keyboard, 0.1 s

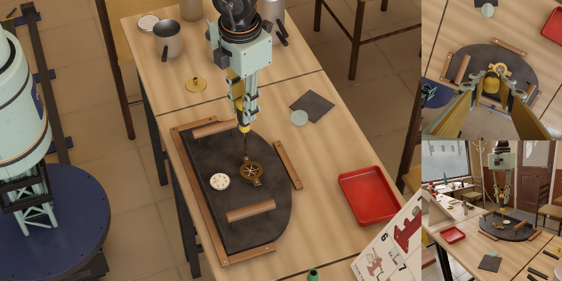R 0 1190 1096, 0 100 0, 56 0 -83, 31. Camera 1411, -5 76 64, 100 6 0

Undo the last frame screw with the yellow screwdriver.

> r1 e9 x11
